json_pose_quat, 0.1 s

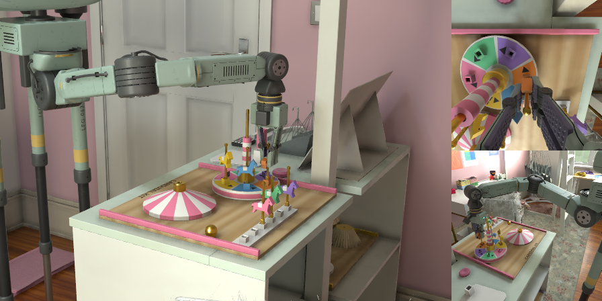R 687 333 869, 0 0 -100, 97 23 0, 13. Base. Camera 1714 -915 1364, -66 70 -28, 72 69 1
{"arm": {"position": [0.687, 0.333, 0.869], "rotation": [0.001, 0.622, 0.783, 0.002], "gripper": 0.013}, "base": [0.000, 0.000, 0.000]}

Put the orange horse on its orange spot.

{"arm": {"position": [0.687, 0.333, 0.866], "gripper": 0.000}}
